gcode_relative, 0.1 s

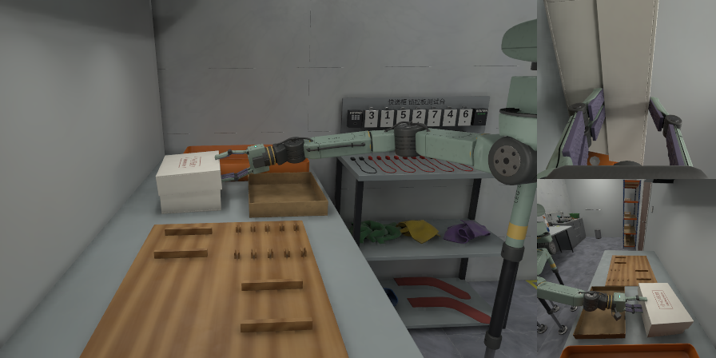R 932 -416 103, 98 8 -20, 19 3 98, 61. Base. Camera 838 803 440, -4 -95 -30, -100 5 -1

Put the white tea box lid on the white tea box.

G91 G1 X-0.3 Y0.0 Z-2.6 A0.1 B-0.2 C0.0 S51.8
